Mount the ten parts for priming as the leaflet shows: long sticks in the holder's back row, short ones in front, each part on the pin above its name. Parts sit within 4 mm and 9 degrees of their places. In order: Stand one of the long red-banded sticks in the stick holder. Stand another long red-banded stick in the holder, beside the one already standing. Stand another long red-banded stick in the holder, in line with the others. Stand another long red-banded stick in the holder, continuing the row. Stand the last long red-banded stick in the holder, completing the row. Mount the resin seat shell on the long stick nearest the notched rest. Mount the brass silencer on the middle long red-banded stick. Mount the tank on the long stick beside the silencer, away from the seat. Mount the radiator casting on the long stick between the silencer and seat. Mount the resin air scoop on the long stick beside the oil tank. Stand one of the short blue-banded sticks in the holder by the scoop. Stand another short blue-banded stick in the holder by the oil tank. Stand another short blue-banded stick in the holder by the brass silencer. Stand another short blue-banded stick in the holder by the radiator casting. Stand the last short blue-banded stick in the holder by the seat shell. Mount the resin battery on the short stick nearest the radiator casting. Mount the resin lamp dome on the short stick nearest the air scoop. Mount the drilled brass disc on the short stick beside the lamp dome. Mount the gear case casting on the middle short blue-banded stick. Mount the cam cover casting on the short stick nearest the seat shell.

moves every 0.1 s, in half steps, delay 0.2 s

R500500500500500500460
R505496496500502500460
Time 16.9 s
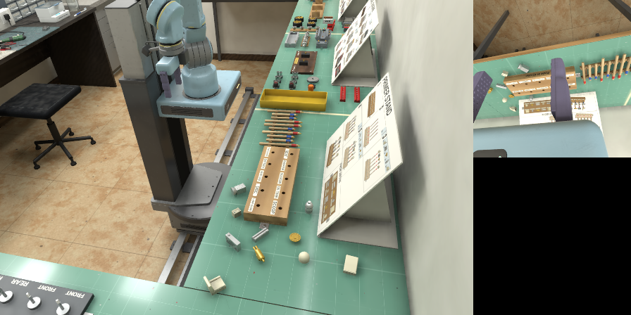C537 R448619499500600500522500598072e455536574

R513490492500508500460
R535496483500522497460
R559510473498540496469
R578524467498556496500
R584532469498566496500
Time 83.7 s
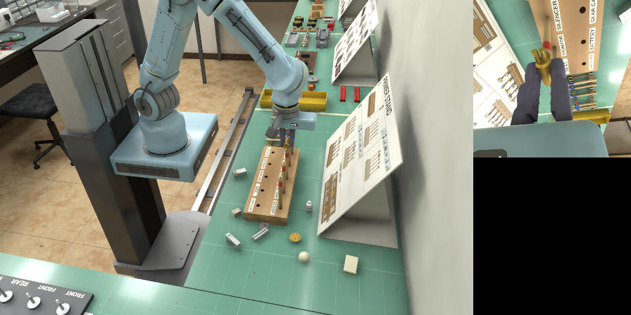C537 R523645452499600500403499523012e467544483

hold
hold
hold
R500500500500500500516
hold
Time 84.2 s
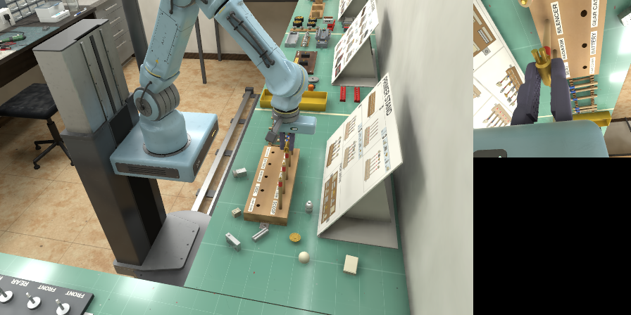C537 R523648451499600500403499523012e468545482

hold
hold
hold
R499498502
R497496500
R496492502
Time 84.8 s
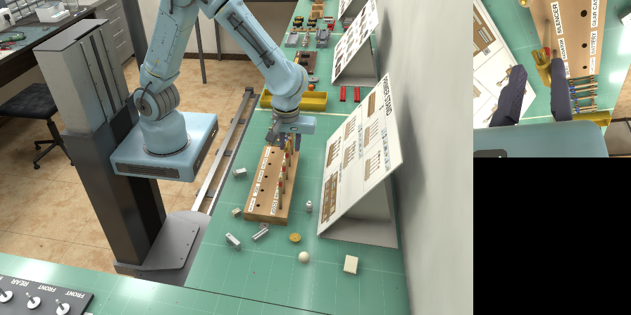C537 R523648451499600500403499523029e468545482

R497486500
R498480499
R505472489501510498500
R517462473503526500500
R529474457504544498500
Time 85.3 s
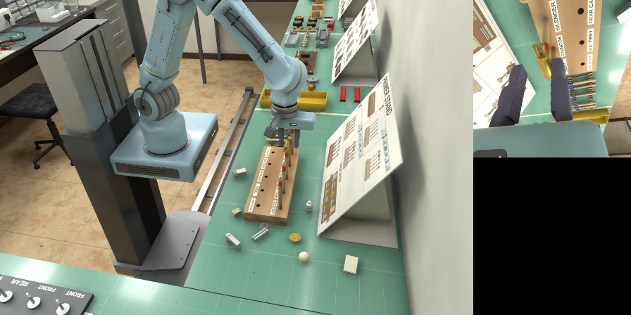C537 R522644452499600500403499523029e466544483

R540504442505560496500
R540536438506572495500
R538562444508582493500
R531576454506586492500
R527584460503584492500
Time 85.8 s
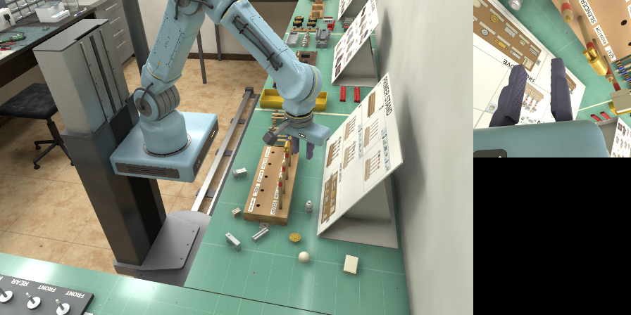C537 R530643439503600504423500564029e472549478

R520584470500574493500
R514582481500562493500
R507568490499544494500
R502548497500524497500
R501526498498510499500
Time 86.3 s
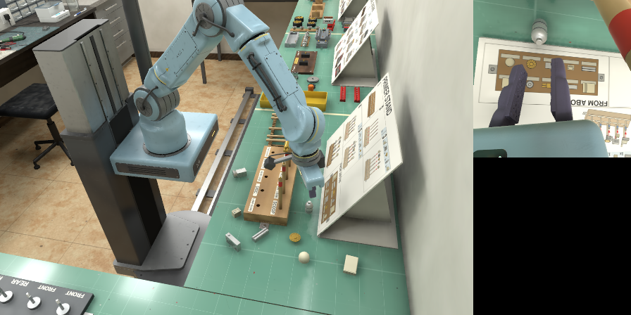C537 R537666429513599502489500599029e485561471

R498510499498504499500
hold
hold
hold
R502516501
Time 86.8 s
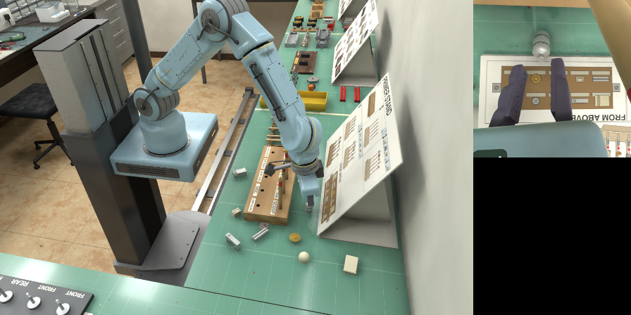C537 R537671429514599500497500600029e488564469

R503530500
R501538498
R500534500
R500526500
R500516500e508510499
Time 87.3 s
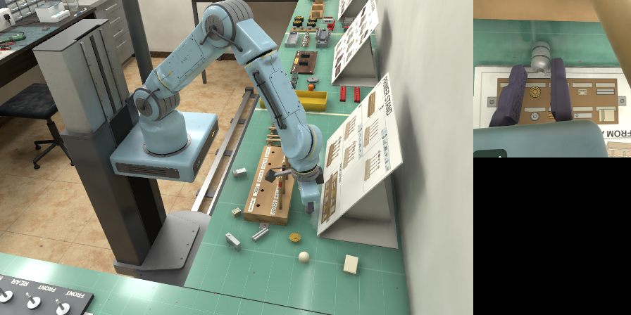C537 R537678429514599500497500600029e490567467

Re506506502
R500502500
hold
hold
R501500498500500500471
R501500496
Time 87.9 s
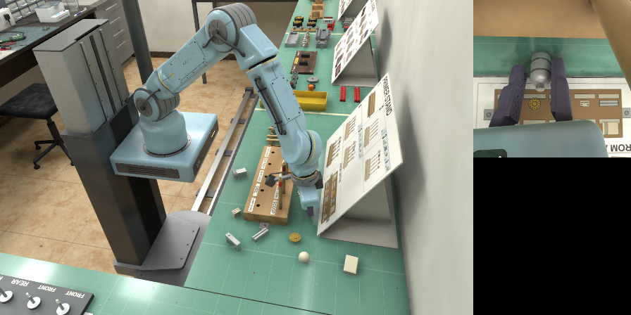C537 R538681429514599500497500600029e492569467

hold
hold
hold
hold
hold
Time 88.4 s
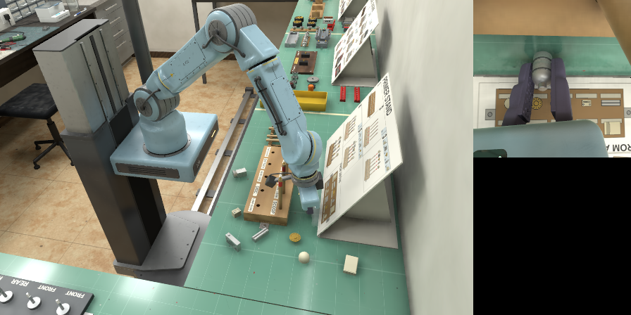C537 R538681428514599500497500600019e492569466

R500486500
R499466502
R495436504
R490412507
R479396515
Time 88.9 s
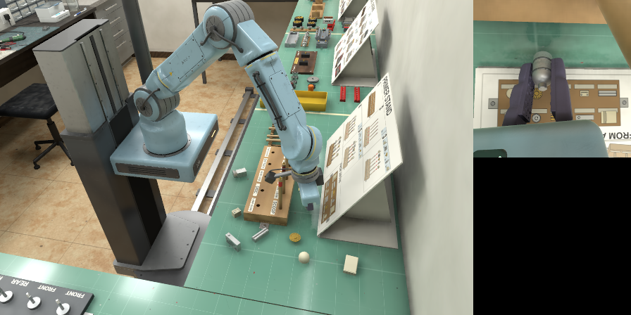C537 R537676428514599500497500600018e491567467

R466388522
R457392528
R451400533
R451428533
R457460528
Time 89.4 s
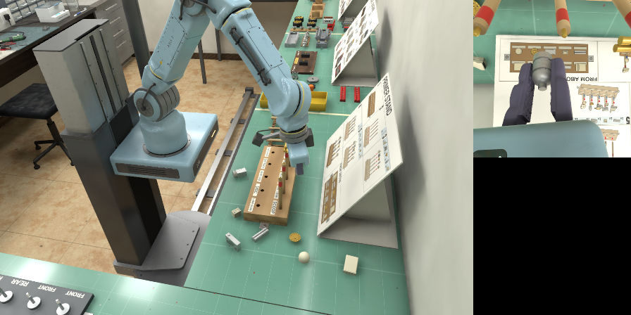C537 R531650433515599500497501600018e476551479

R474494518
R489514509
hold
hold
R500500500
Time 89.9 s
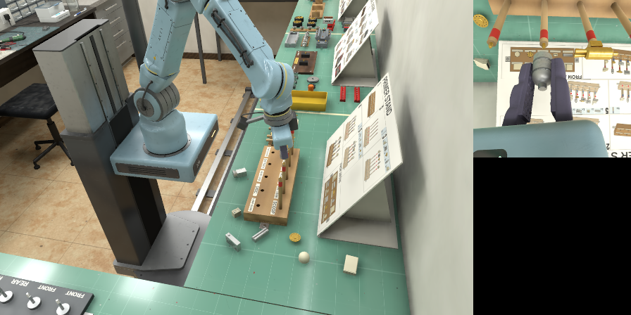C537 R521642439514599500497500600018e466544485

hold
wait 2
R500508500
R500516500
R500520500
R499518502
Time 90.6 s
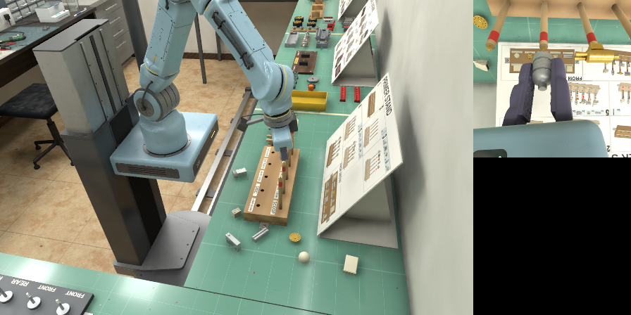C537 R521643439514599500497500600018e466544485

R498512499
R500508497
hold
R500502500
hold
